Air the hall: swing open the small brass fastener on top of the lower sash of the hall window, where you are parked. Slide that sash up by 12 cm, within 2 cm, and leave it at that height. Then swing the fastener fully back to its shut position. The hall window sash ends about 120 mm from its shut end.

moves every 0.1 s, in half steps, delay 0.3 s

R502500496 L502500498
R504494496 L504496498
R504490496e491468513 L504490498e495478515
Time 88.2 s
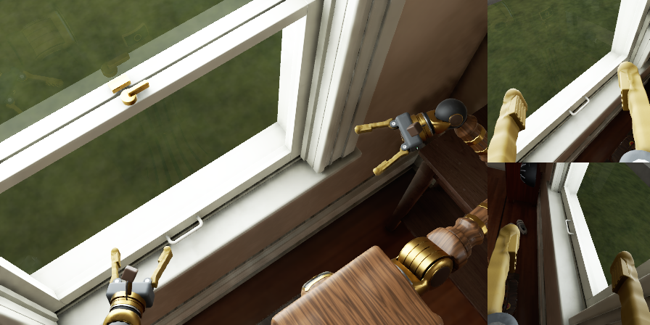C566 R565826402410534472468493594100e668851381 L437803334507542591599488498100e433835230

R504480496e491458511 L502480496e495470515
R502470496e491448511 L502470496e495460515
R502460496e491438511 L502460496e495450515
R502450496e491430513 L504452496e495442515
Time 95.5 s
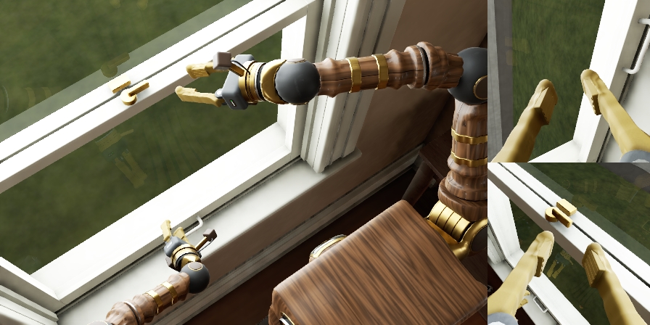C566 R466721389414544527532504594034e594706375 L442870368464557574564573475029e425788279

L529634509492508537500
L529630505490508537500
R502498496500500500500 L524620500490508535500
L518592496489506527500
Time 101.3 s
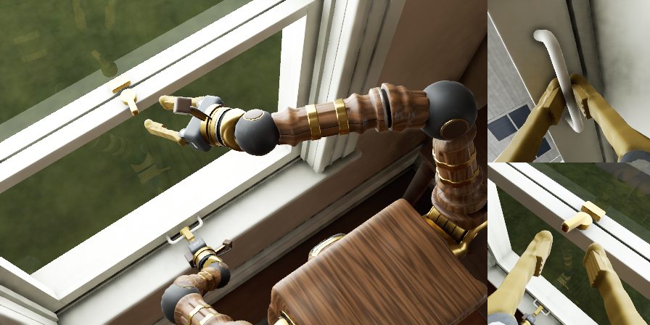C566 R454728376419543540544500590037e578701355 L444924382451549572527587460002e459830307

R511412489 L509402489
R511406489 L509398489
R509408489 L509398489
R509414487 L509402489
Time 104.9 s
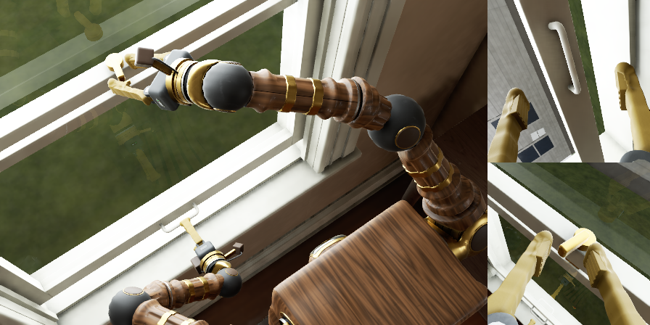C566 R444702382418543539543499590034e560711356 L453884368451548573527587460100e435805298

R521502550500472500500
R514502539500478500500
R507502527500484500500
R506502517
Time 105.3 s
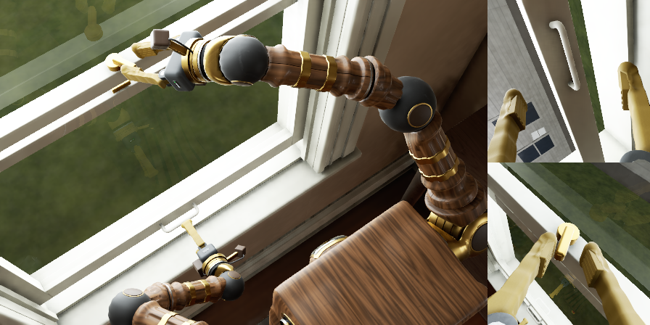C566 R448702389414543527530499595028e566711366 L454884367451548573527588460100e435805298

hold
R508504499500498502500
hold
hold
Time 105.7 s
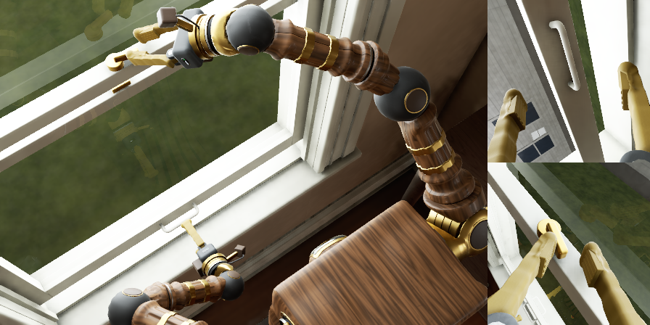C566 R448702395411543518520500598028e565715372 L454884367451548573527588460100e435805298

R507502493
hold
hold
L504500498
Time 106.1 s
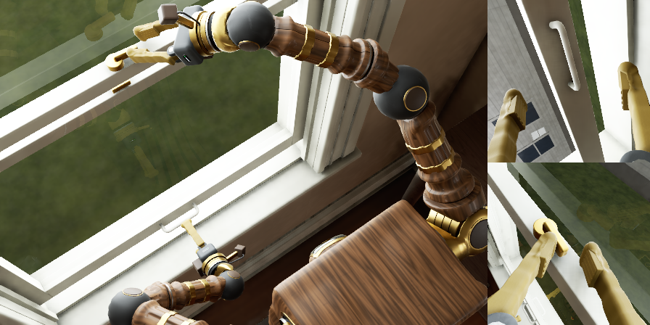C566 R448702396411542517519500598028e565716373 L454884367451548573527588460100e435805298

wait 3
R504502498
R502502502
R502504502
hold
L502500498
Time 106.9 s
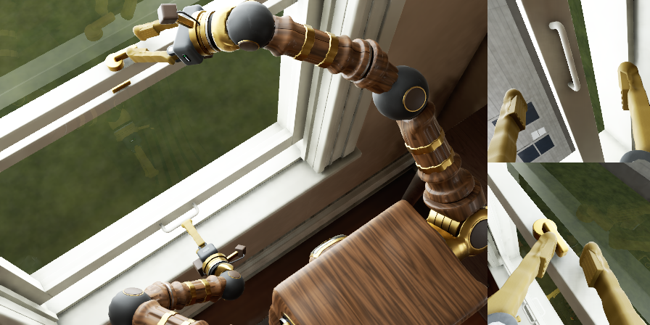C566 R448702396411542517519500598028e565716373 L454884367451548573527588460100e435805298

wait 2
R523496492
R545488485500504500532
R572476473500512500500
R592468460500520500540
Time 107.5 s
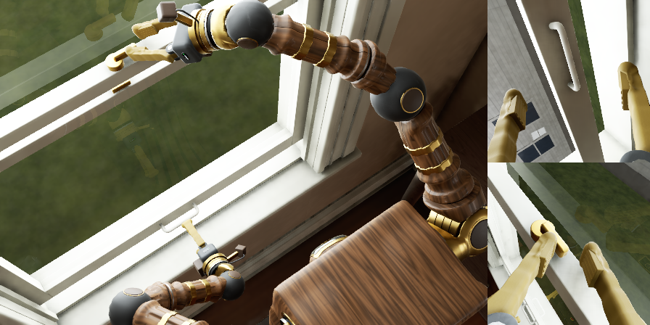C566 R448702396411542517518500598028e564716373 L455884367451548573527588460100e435805298

R595464450500526500540
R587466447500526500535e547464471
R570474455500522500500
R552480462500516500500
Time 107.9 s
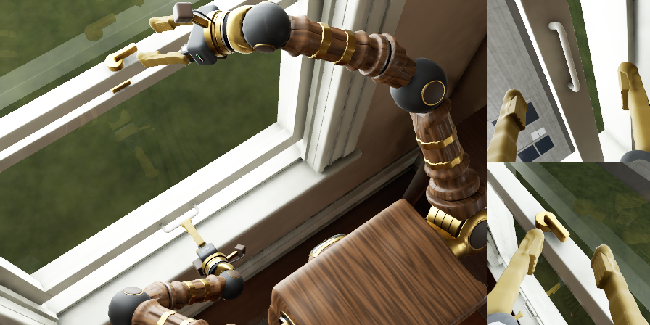C566 R456699394412542522524500597065e574711373 L454884367451548573527588460100e435805298

R534488476500510498500
hold
hold
hold
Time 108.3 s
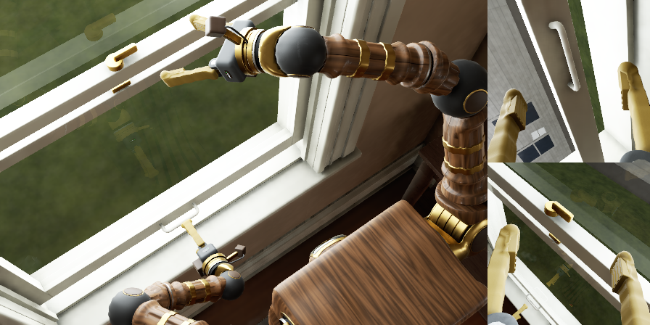C566 R469694387415542533537500593100e587703366 L454884367451548573527588460100e435805298

hold
hold
hold
R504500496
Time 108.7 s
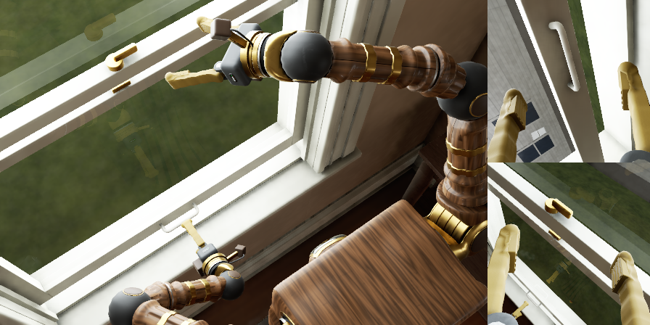C566 R470693386417543535539500592100e588702365 L454884367451548573527588460100e435805298

R500502498
hold
R502500498
hold
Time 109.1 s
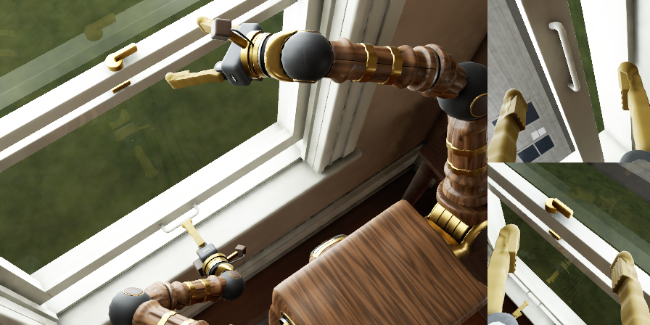C566 R471693385417543535539500592100e588702365 L454884367451548573527588460100e435805298

hold
hold
hold
hold
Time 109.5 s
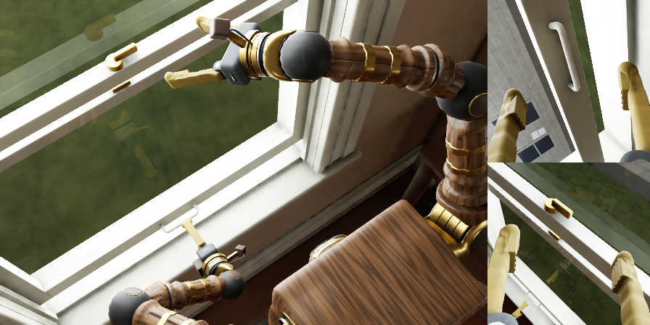C566 R470693386417543535539500592100e587702365 L454884367451548573527588460100e435805298

R504500496
hold
hold
hold
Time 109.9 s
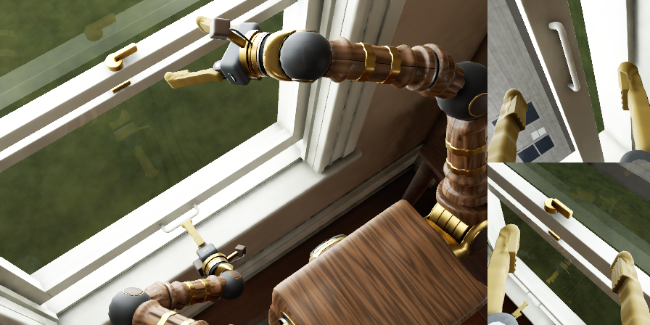C566 R470693386417543535539500592100e587702365 L454884367451548573527588460100e435805298

hold
hold
hold
hold
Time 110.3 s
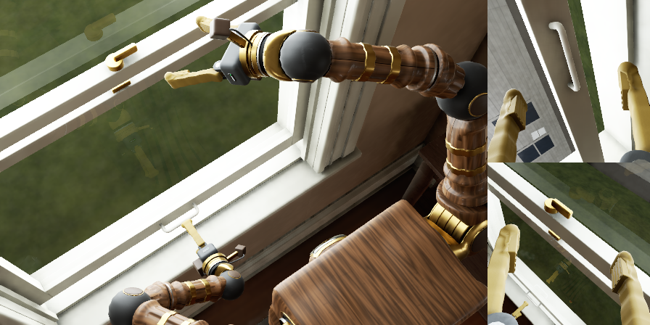C566 R470693386417543535539500592100e587702365 L454884367451548573527588460100e435805298

done
